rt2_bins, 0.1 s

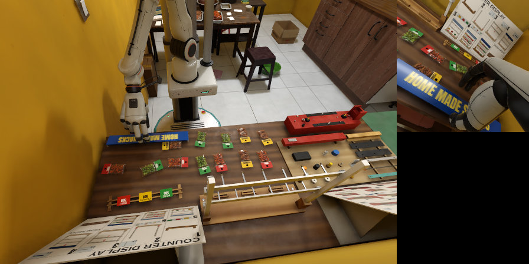R 464 -227 64, 7 0 -100, 100 -6 7, 71, tips 22 20 177, 34 112 178, 9 113 178, -14 57 94, -30 55 84. Base. Camera 1013 -53 743, -60 9 -79, 14 99 1

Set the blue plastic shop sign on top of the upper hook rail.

0 129 128 121 127 128 128 123 128 128 128 128 128 128 128 128 128 128 128 128 128 128 128 128 128 128
